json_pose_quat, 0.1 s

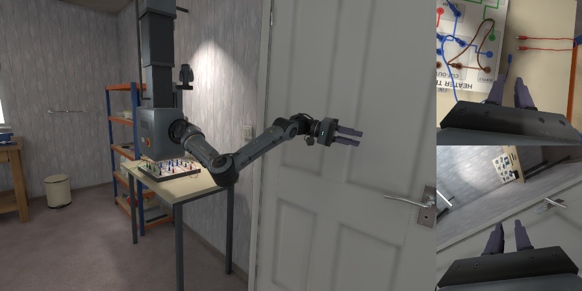R 382 -847 1232, 31 -94 -16, 19 22 -96, 25. L 324 609 926, -44 -1 -90, -4 100 0, 25. Base. Camera -455 -1172 1355, 58 79 -20, 81 -59 2
{"right": {"position": [0.382, -0.847, 1.232], "rotation": [0.180, -0.026, 0.760, -0.624], "gripper": 0.025}, "left": {"position": [0.324, 0.609, 0.926], "rotation": [0.225, 0.020, -0.974, 0.003], "gripper": 0.025}, "base": [0.000, 0.000, 0.000]}

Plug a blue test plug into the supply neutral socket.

{"left": {"position": [0.318, 0.608, 0.921], "rotation": [0.227, 0.020, -0.974, 0.003]}}
